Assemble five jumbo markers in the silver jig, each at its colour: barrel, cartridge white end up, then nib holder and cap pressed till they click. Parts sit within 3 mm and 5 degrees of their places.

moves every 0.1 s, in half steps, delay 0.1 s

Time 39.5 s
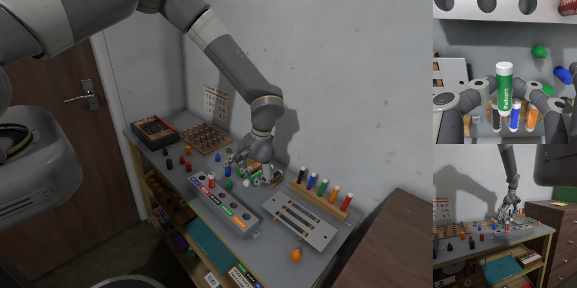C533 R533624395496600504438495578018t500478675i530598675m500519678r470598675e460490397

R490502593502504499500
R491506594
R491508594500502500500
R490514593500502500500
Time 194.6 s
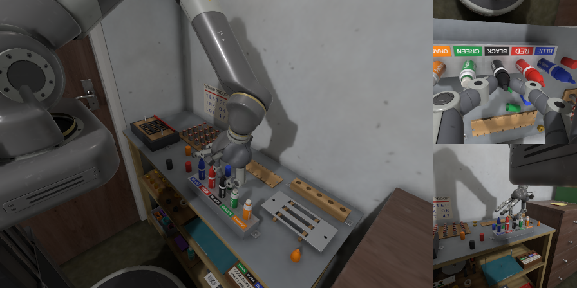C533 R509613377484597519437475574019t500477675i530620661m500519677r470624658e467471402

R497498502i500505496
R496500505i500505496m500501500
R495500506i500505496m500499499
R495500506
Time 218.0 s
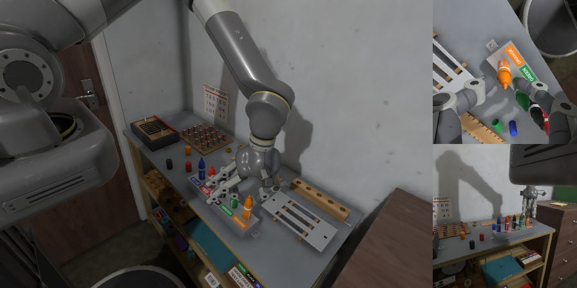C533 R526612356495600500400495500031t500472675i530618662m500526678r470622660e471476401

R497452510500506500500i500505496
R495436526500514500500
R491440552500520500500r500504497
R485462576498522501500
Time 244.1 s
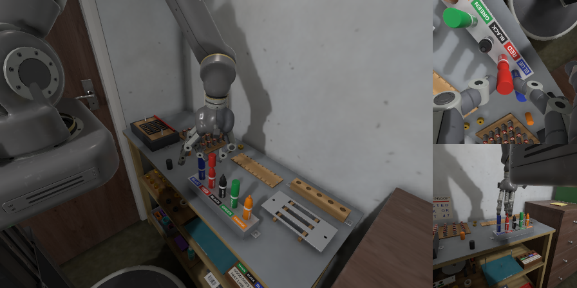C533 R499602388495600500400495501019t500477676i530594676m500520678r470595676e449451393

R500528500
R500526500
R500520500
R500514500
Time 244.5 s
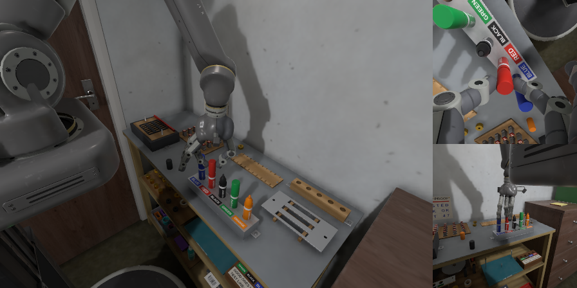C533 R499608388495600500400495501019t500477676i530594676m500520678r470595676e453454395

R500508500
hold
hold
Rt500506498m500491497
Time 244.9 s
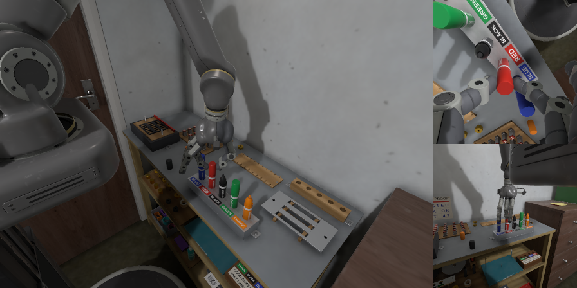C533 R499610388495600500400495501019t500477676i530594676m500520678r470595676e453455395

Rt500500501m500499500
Rt500498500m500501500
Rt500497500m500502500
Rt500496500m500503500
Rt500495500i500509496m500505500r500509496
Ri500517491r500517491
Rt500498500i500517491r500519489
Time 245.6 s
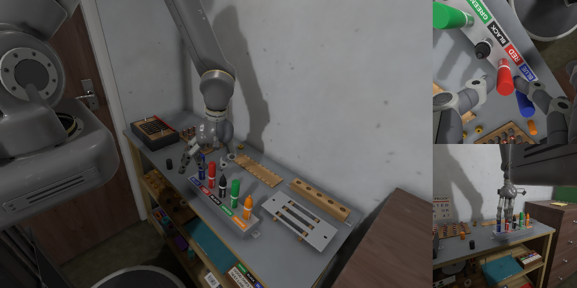C533 R499610388495600500400495501030t500472676i530602673m500525678r470602673e454455395

Ri500516489r500516490
Ri500514489r500513490
R500490500i500512491r500510491
R500470500r500507494
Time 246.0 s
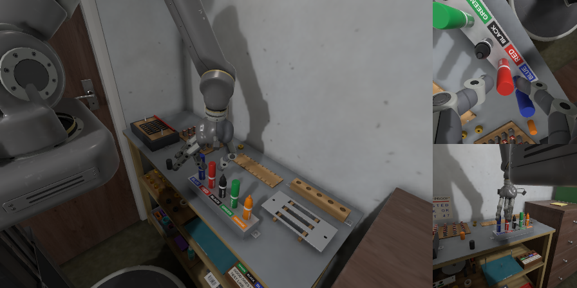C533 R499609388495600500400495501032t500471676i530620660m500527678r470620661e453454395

R497448502i500504497r500505496
R492428506
R474432519
R448458541
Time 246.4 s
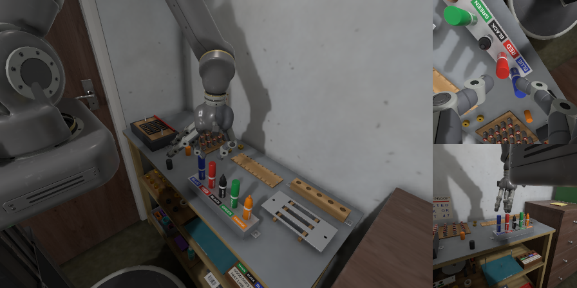C533 R498597390496600501400496501032t500471676i530625657m500527678r470625657e446448391

R432492556
R427520560
R429536559
R432546556
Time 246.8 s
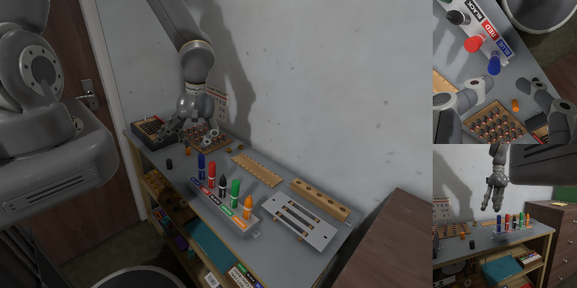C533 R483596402496600500400496501032t500471676i530624657m500527678r470625657e433445390

R434550555
R437554553
R438558551
R440562547
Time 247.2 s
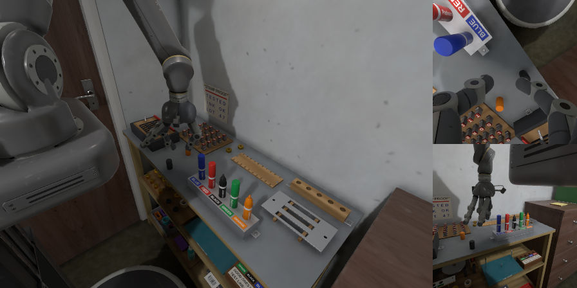C533 R467610415496600500400496501032t500471676i530624657m500527678r470625657e425454400

R444562545
R452558539
R464550529
R480540517
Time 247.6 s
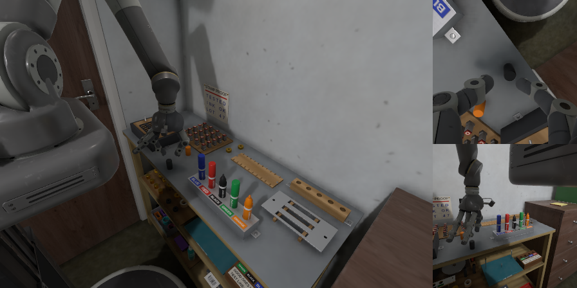C533 R456623424496600500400496501032t500471676i530624657m500527678r470625657e422464408

R492524509
R498508504
hold
hold
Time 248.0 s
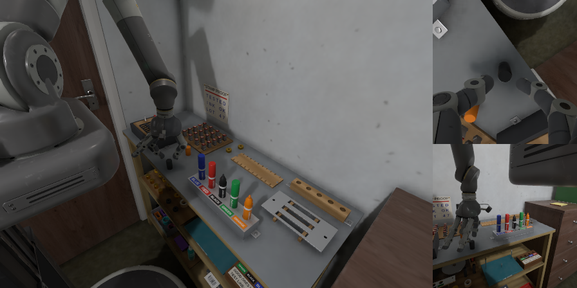C533 R455627425495600500400495501032t500471676i530624657m500527678r470625657e423466410

hold
R499512498
R498524497
R499530498
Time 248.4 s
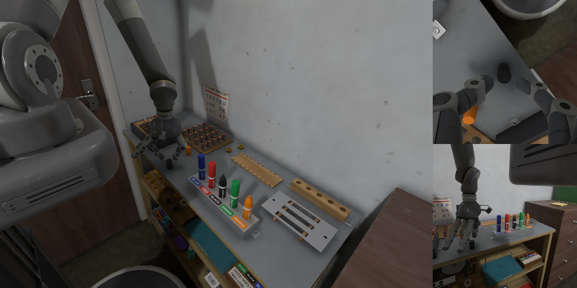C533 R454628424495600500400495501032t500471676i530624657m500527678r470625657e424467410

R500528500
R500522500
R501516502
hold
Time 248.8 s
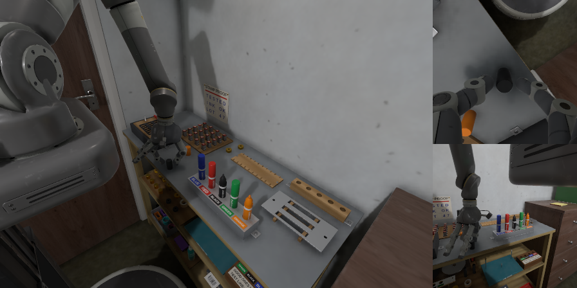C533 R454634425495600500400495501032t500471676i530624657m500527678r470625657e427472413

hold
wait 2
Rt500505500m500496500
Rt500506500m500495500
Rt500506500m500495500
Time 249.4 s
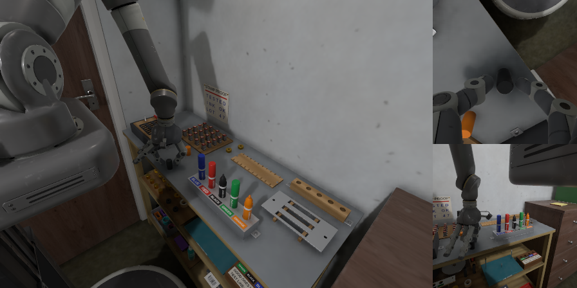C533 R454635425495600500400495501031t500472676i530624657m500526678r470625657e427472413

Rt500506500m500495500
Rt500506500m500495500
Rt500503498m500495498
Rt500507497i500497503m500488495r500496503
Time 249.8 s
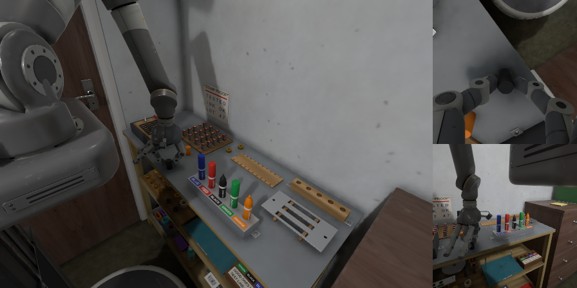C533 R454635425495600500400495501021t500478677i530624657m500522679r470625657e427472413

Rt500511495i500493506m500482492r500492507
R500498500i500491507m500482493r500492507
R500484497500498500500t500512496i500492506r500492506
R502466496i500492506r500492506
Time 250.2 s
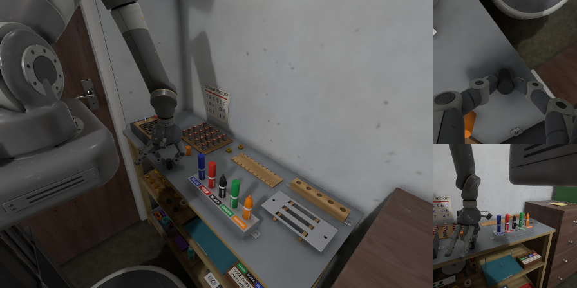C533 R454633424495600500400495500019t500478676i530616664m500521677r470616664e426471413

R511446492500498500500i500492505r500493505
R522430483i500492505r500492505
R533422470500496500500i500492505r500493505
R546420458498494501500i500492505r500494504
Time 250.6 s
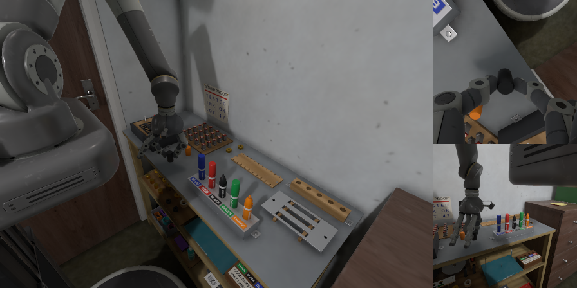C533 R459619421496600501400496498019t500478676i530607670m500521678r470607670e424459405

R556424451498494501500i500492505r500495503
R562430449500494500500i500494503r500500499
R564438445499494498500r500501499
R565444441497494500500i500498501r500498501
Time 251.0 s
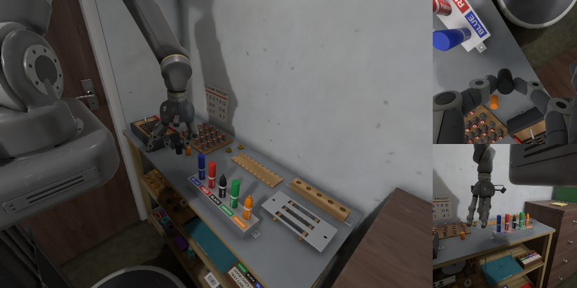C533 R472603409495600501400495493019t500478676i530599675m500521678r470604672e428448394

R570448440497494500500i500497501r500494503
R573454437499494498500r500495503
R575462436500494500500
R576468435498496501500i500498501r500497501
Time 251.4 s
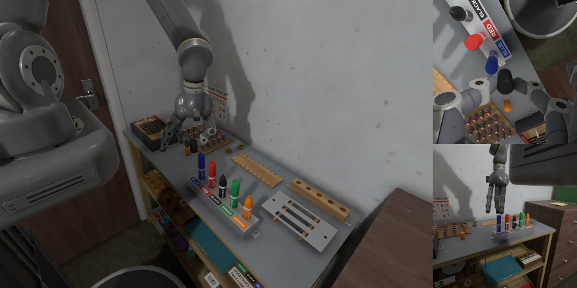C533 R488592395495600500401495488019t500478676i530596676m500521678r470600675e435442386

R578480434497496500500r500499500
R576496435499494498500
R565520443r500498501
R549540456499496498500
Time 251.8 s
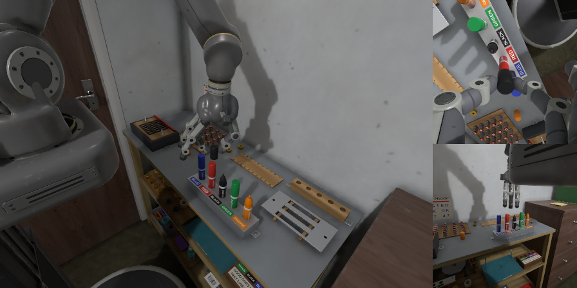C533 R503590383495600500401495485019t500478676i530594677m500521678r470598675e444442384

R529544476
R511536492
R500520497
hold
